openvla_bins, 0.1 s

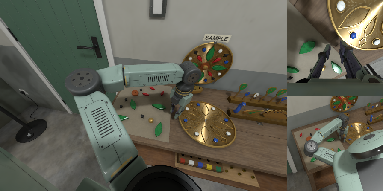R 171 88 585, 0 71 70, 60 56 -57, 27. Base. Camera 1305, 0 -72 -70

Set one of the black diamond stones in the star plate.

112 123 133 128 129 128 57 128 128 128
